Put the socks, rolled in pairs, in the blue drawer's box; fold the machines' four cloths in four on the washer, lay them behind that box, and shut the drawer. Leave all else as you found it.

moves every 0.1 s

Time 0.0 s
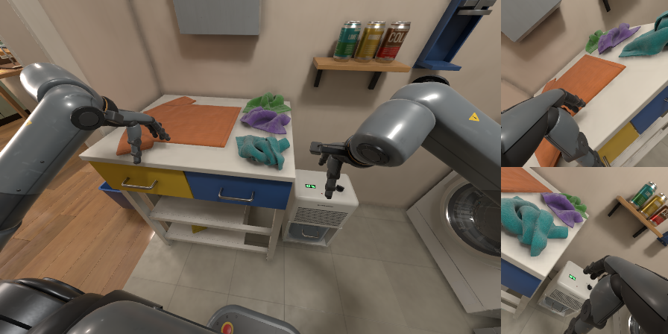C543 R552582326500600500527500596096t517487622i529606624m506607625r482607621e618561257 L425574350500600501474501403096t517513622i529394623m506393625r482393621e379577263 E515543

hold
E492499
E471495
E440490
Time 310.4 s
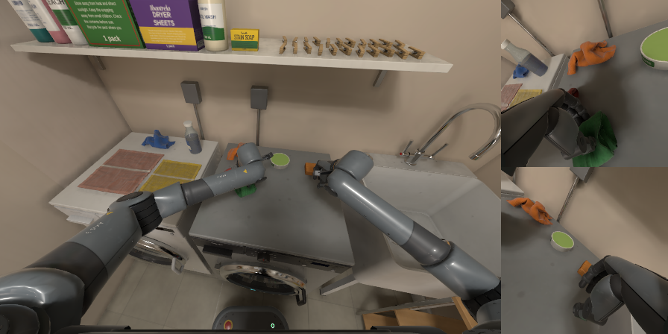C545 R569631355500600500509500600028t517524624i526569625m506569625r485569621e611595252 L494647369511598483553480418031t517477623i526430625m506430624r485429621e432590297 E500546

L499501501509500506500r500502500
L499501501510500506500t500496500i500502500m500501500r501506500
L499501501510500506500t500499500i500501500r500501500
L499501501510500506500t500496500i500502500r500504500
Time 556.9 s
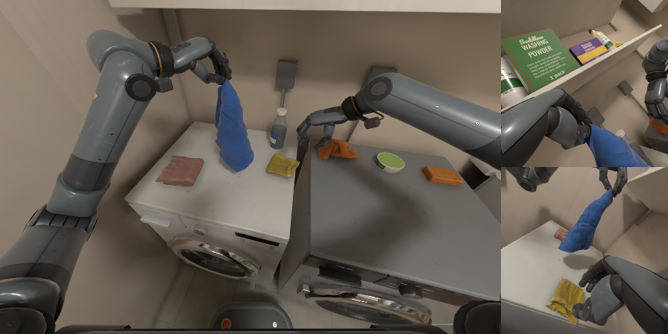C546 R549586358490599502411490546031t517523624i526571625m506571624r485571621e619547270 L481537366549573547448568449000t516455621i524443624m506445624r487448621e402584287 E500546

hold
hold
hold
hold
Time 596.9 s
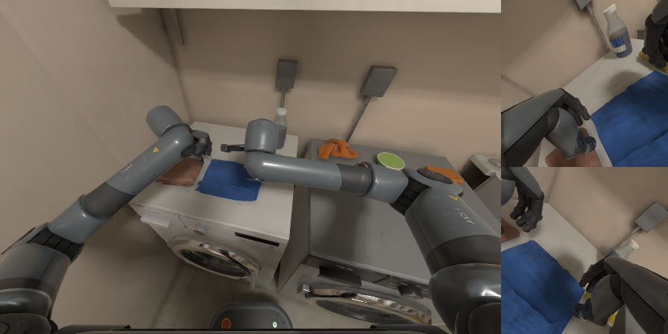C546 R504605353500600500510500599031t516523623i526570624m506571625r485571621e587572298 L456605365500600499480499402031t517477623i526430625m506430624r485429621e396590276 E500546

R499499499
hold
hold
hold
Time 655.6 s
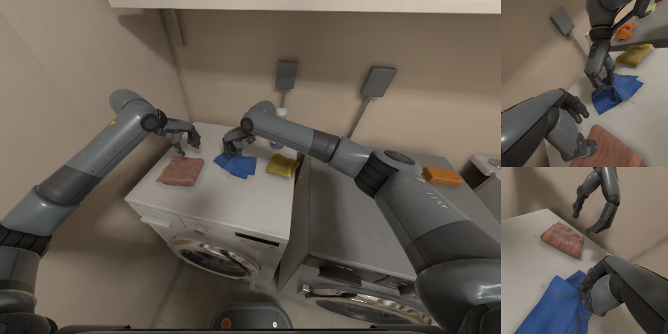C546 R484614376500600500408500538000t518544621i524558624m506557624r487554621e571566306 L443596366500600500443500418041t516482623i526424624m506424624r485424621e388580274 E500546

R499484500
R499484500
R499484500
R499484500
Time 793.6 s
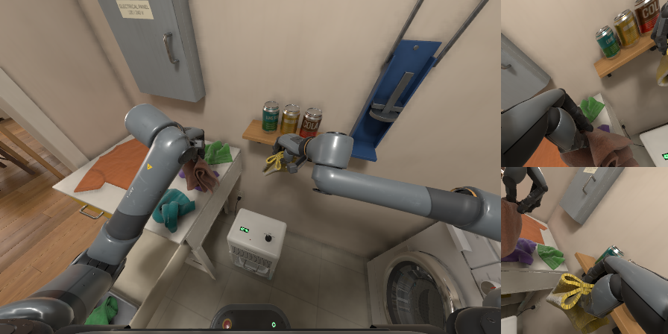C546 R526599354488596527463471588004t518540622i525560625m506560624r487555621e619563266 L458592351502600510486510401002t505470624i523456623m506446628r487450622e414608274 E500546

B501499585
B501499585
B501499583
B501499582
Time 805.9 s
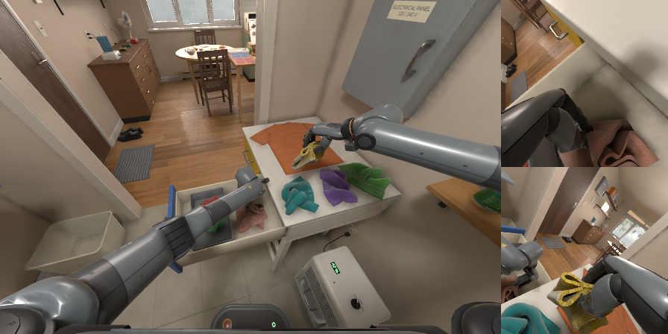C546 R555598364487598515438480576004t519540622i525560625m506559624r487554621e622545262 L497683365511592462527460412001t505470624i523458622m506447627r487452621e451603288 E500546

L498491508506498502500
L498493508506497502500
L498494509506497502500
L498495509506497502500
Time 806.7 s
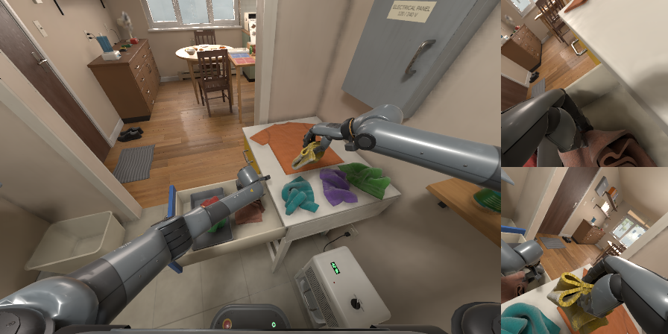C546 R555598364487598515438480576004t519540622i525560625m506559624r487554621e622545262 L495679374507598482537481409001t505469624i523457622m506446628r487452621e450603288 E500546

L497503511506496503500
L497505511506496503500
L497504510506497502500
L498503506504498501500
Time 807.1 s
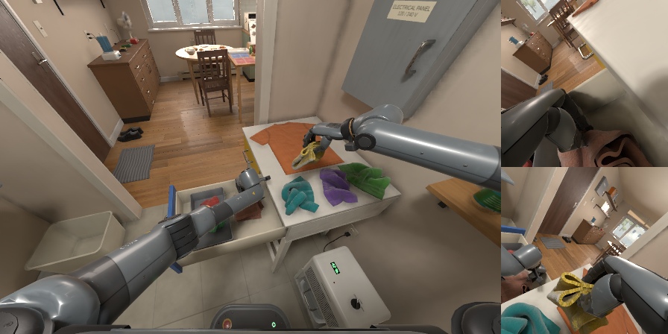C546 R555598364487598515438480576004t519540622i525560625m506559624r487554621e622545262 L493681379504599490542489410001t505469624i523457622m506446628r487452621e454602288 E500546

hold
hold
hold
hold
L500504501504501502500
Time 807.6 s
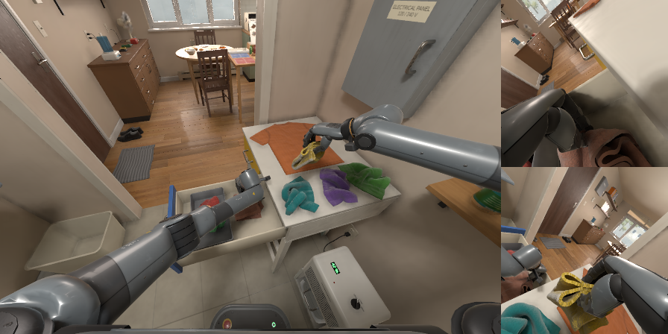C546 R555598364487598515438480576004t519540622i525560625m506559624r487554621e622545262 L493681380504600492542491410001t505469624i523457622m506446628r487452621e454602289 E500546

L500508502509501504500
L500510502511502505500
L499510502511502505500
L499509502510502504500
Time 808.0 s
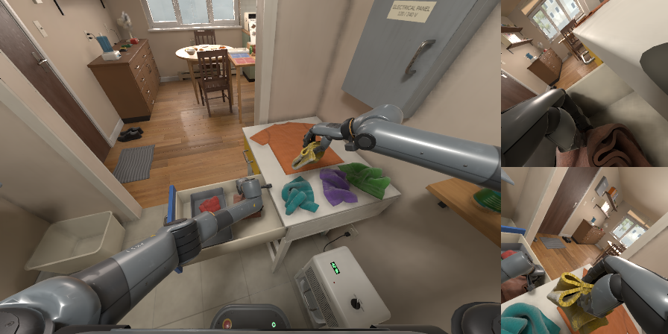C546 R555598364487598515438480576004t519540622i525560625m506559624r487554621e622545262 L493685381497600507539508408000t505468623i523456623m506446628r487452621e456603286 E500546

L500507501508502503500
L500504500505501502500t513482496i500499500m500506495r500496501
Lt512496499i501487503m500492499r499486501
Lt512506500i502479503m500488498r498483500
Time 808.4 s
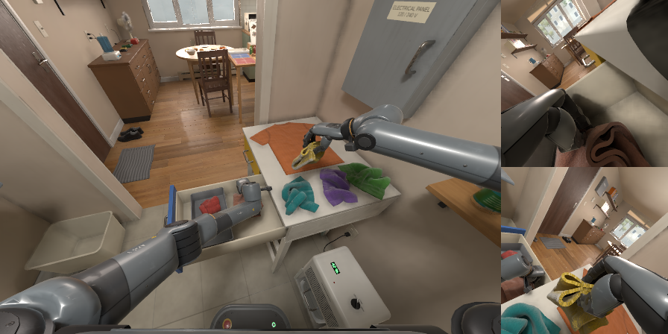C546 R555598364487598515438480576004t519540622i525560625m506559624r487554621e622545263 L493686382498599512538512408004t508468623i524451624m506442627r487444622e457604286 E500546

Lt512508500i502478502m500487499r499488499
Lt508508500i502481499m500485500r499492499
Lt504506500i501490498m500487498r500495500
Li500497499m500486498
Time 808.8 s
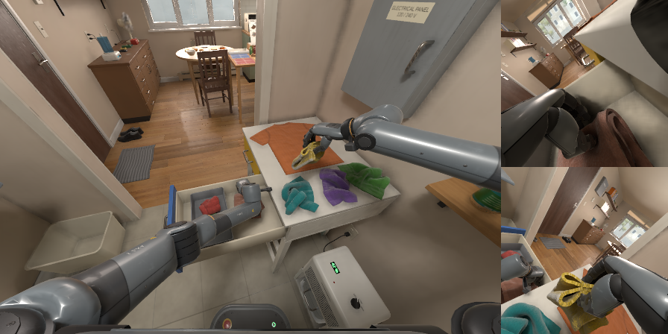C545 R555598364487598515438480576004t519540622i525560625m506559624r487554621e622545263 L494686381499599512539511408024t519476623i526430624m506441622r486433621e456605286 E500546

L497502503i500502500m500484499
Lm500481501
L496501504502501506500t499501500m500480503
L496501505m500479503
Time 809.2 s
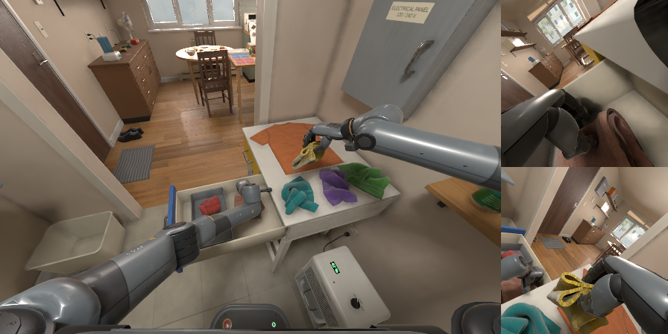C545 R555598364487598515438480576004t519540622i525560625m506559624r487554621e622545263 L494686381500599512539511408024t519476623i525432625m506439621r486432621e455605286 E500546

Lt498500500m500484504
Lt498497500i500502500m500493503r500505500
Lt499493499i500504499m500496502r501506500
Li500505499m500498501r501506500
Lr500505500
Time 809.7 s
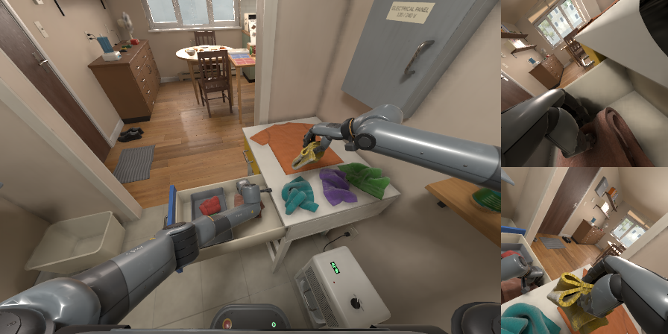C545 R555598364487598515438480576004t519540622i525560625m506559624r487554621e622545263 L494686382499599514538513408017t518471623i525436624m506441622r486437621e455605286 E500546

Lt500499500m500495502
Lr500503500
Lm500495502
L497501502t499500501i500500501r500502500
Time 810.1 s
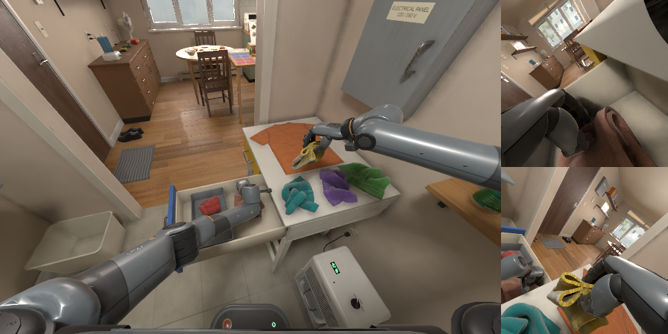C545 R555598364487598515438480576004t519540622i525560625m506559624r487554621e622545263 L494686382499599514537514408015t518471623i525437624m506442623r486441621e455605286 E500546

L495496498498501504500
L492488494497503504500
L492482494497504502500i500501500m500498501r500502500e471502501
L494479494498505501500t500499500
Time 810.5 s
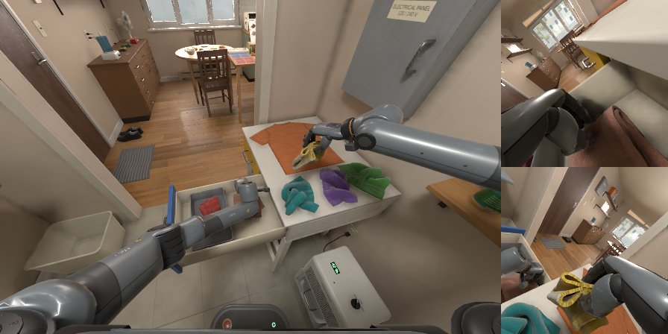C546 R555598364487598515438480576004t519540622i525560625m506559624r487554621e622545262 L491681379497599511532512406017t517471624i525437625m506437625r486442621e446607284 E500546

L496479495498505501500t500504500i500495500m500495500r499490500
L496479495498505500500t500502500i500497500m500496500r499492500
L494475492499506500500t500506500i501493500m500492500r499492499
L492471488500508500500r499493500
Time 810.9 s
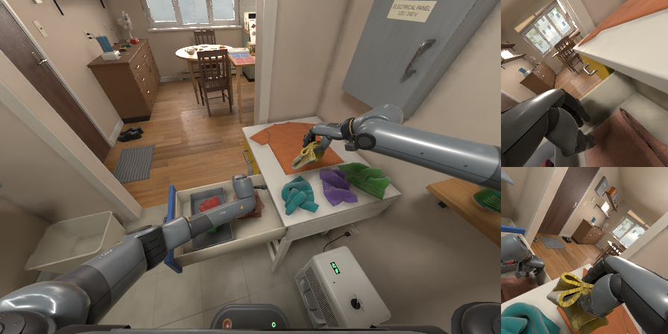C546 R555598364487598515438480576004t519540622i525560625m506559624r487554621e621545262 L489670375498599510523510403026t517475624i525432625m506432625r486434621e434607283 E500546

L490468486500508500500e466496495
L490468486499508500500i500498500
L491468487499508500500
L491469487500508500500
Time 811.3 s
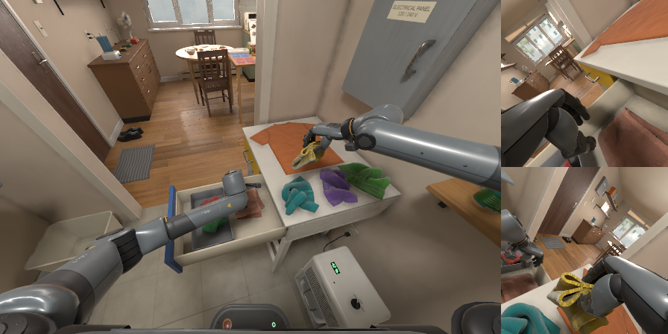C546 R555598364487598515438480576004t519540622i525560625m506559624r487554621e622545262 L485656370499599510511510401031t517477624i526429625m506429625r485429621e421605281 E500546

L488474487500510500500
L484480486500512500500
L482482486501513500500
L482482486501513499500
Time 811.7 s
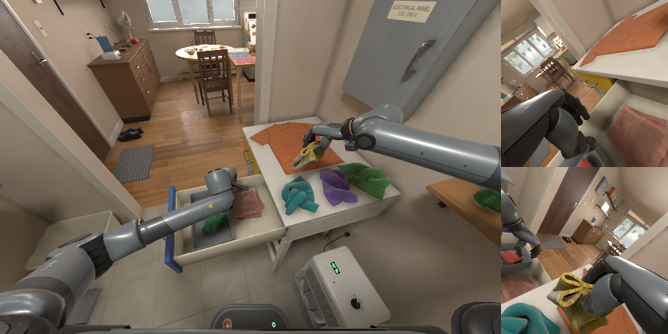C546 R555598364487598515438480576004t519540622i525560625m506559624r487554621e622545262 L478647363501599512493512401031t517477624i526429625m506429625r485429621e407601276 E500546

L482482486501513499500e468482488
L482483486501513500500e469479488
L482482486501512500500e471478487
L483482486501512499500
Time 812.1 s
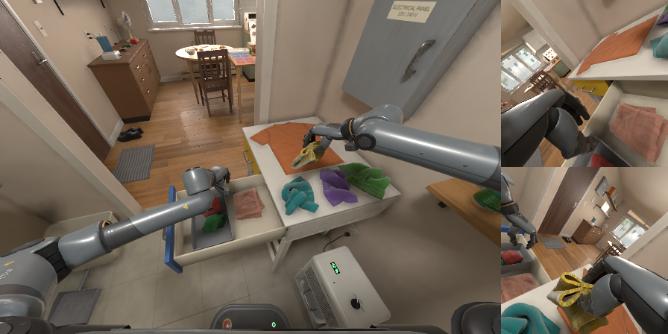C546 R555598364487598515438480576004t519540622i525560625m506559624r487554621e622545262 L471640358503599513476514404031t517477624i526429625m506429625r485429621e393593270 E500546

L483482486501513499500
L483483487501512500500
L490489492500507500500
L497497497
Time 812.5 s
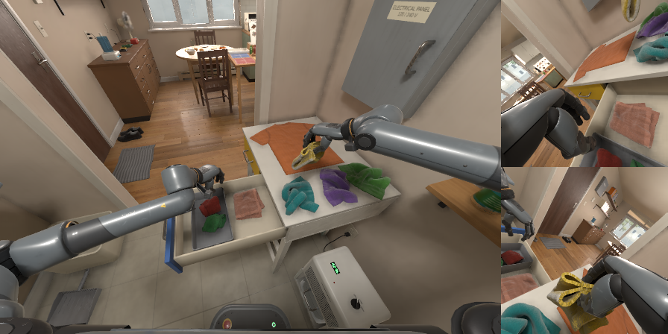C546 R555598364487598515438480576004t519540622i525560625m506559624r487554621e622545263 L465633353506599514461515409031t517477624i526429625m506429625r485429621e384583265 E500546

hold
L500501501500500500500
hold
hold
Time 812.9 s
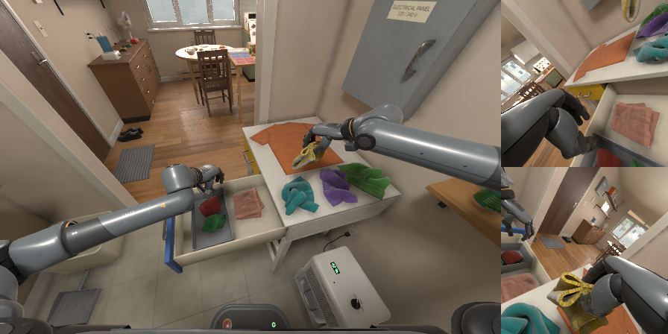C546 R555598364487598515438480576004t519540622i525560625m506559624r487554621e622545262 L465633353506599514461515409031t517477624i526429625m506429625r485429621e384583265 E500546

hold
L513511502501500499500
L526522504503500499500
L530526505504500499500
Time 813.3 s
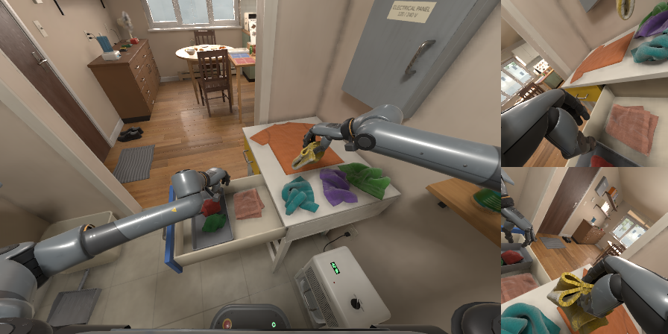C546 R555598364487598515438480576004t519540622i525560625m506559624r487554621e622545262 L472639354507598516461518410031t517477624i526429625m506429625r485429621e388589266 E500546

L530525505505500498500
L530525504505500498500
L529525504504500498500
L530525504504500498500
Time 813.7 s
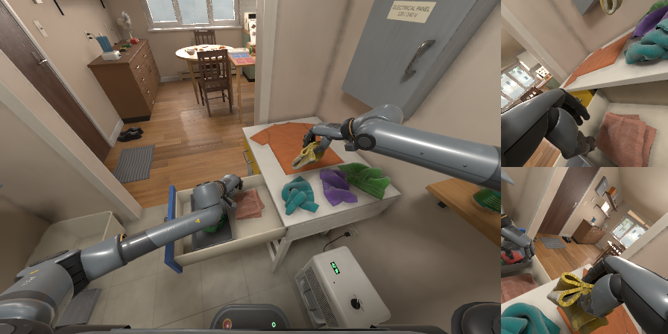C546 R555598364487598515438480576004t519540622i525560625m506559624r487554621e622545262 L485651357510597522462524411031t517477624i526429625m506429625r485429621e400602267 E500546

L529526504504500499500e527521502
L526527502
L523529499
L521530497501500499500
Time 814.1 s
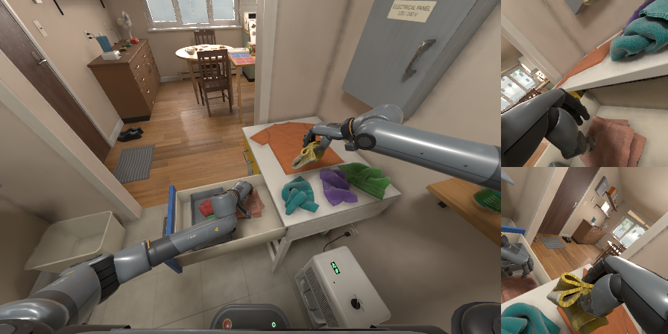C546 R555598364487598515438480576004t519540622i525560625m506559624r487554621e622545262 L496663357510596525462527412031t517477624i526429625m506429625r485429621e411610267 E500546

L521530496
L521529496
L521529497
L517526498
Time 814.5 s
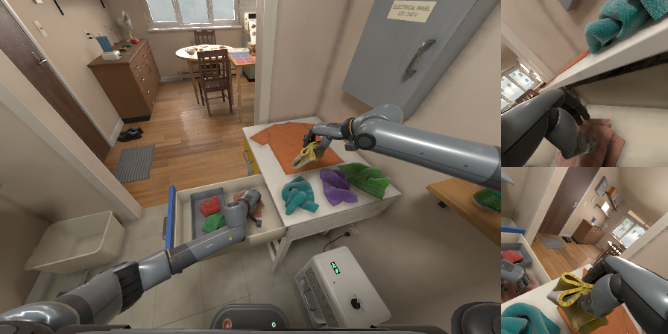C546 R555598364487598515438480576004t519540622i525560625m506559624r487554621e622545262 L504674356511596525462528412031t517477624i526429625m506429625r485429621e423616265 E500546

L512523500
L509521501e517503502
L509520501e516502502
L507516501e515503500
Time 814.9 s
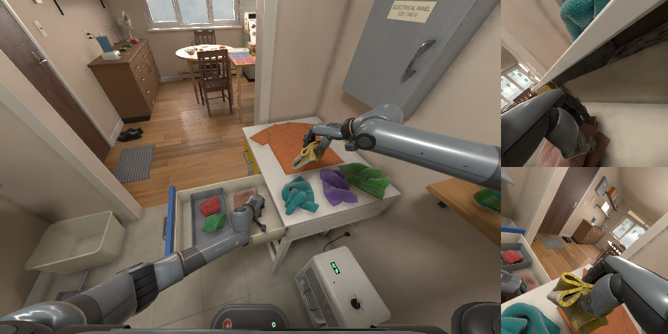C546 R555598364487598515438480576004t519540622i525560625m506559624r487554621e622545262 L510685356511596525462528412031t517477624i526429625m506429625r485429621e432618265 E500546

L504512501
L502510501
L501509500
L500507500
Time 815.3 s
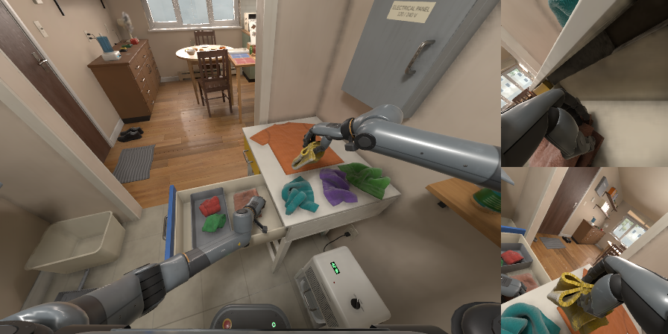C545 R555598364487598515438480576004t519540622i525560625m506559624r487554621e622545263 L511688357511596526462528412030t516475623i526429625m506429625r485429621e436619265 E500546

hold
Lt501502501
Lt502503501
hold
L499505500t502504501
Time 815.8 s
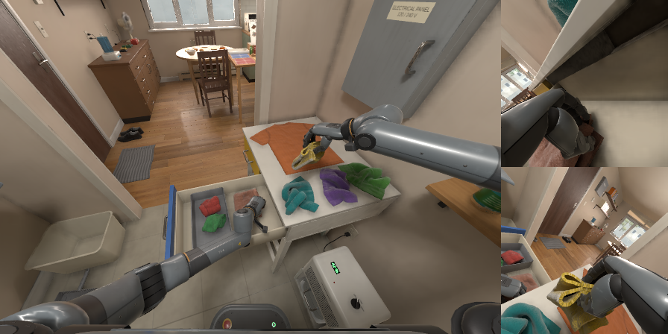C545 R555598364487598515438480576004t519540622i525560625m506559624r487554621e622545263 L511688357511596525462528412029t516475623i526429625m506429625r485429621e436619266 E500546

L499503500m500501500
L499501501500500500500t502505501
L500501503t502505501
L500501505
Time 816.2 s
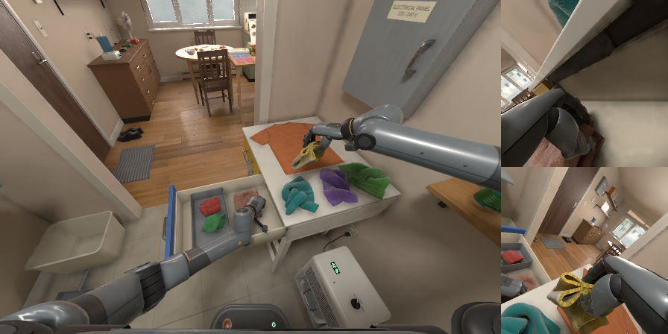C546 R555598364487598515438480576004t519540622i525560625m506559624r487554621e622545263 L511688357511596525461527412032t517478624i526429625m506430624r485429621e436619266 E500546

L500501506
L500502507m500499500
L500502508
L499502508
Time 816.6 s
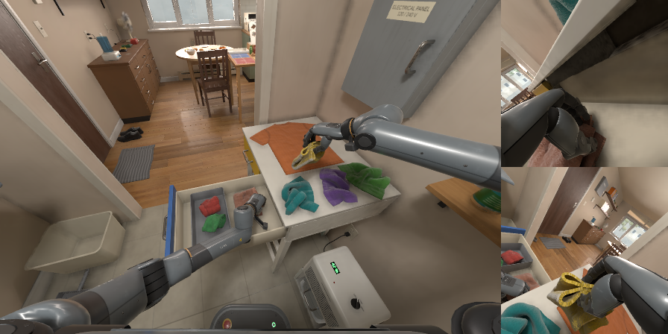C546 R555598364487598515438480576004t519540622i525560625m506559624r487554621e622545263 L512688360511596525461527412033t518479624i526429625m506430624r485429621e437618267 E500546

L499502508t500499500
L499502507t499499500
L499502507m500499501
L499502507t499499500
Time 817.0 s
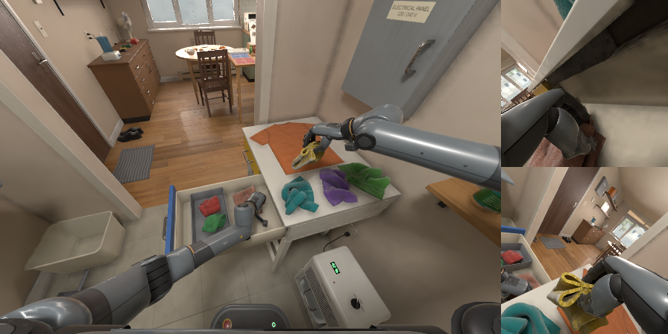C546 R555598364487598515438480576004t519540622i525560625m506559624r487554621e622545263 L512688363511596525461527412032t518478624i526429625m506429625r485429621e439617269 E500546

L499502505t499499500
Lt499499500
Lt499499500
Lm500499500
L498501500t499500500
L497494500
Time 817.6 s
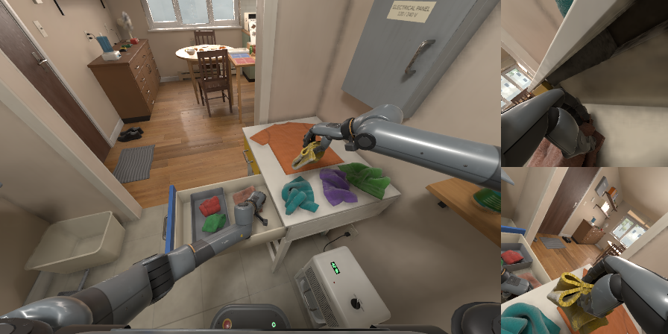C546 R555598364487598515438480576004t519540622i525560625m506559624r487554621e622545262 L512688364511596525461527412031t517476624i526429625m506429625r485429621e440617270 E500546

L495487500t499501500
L491483498m500500499
L485483496m500501500
L482483495m500501500
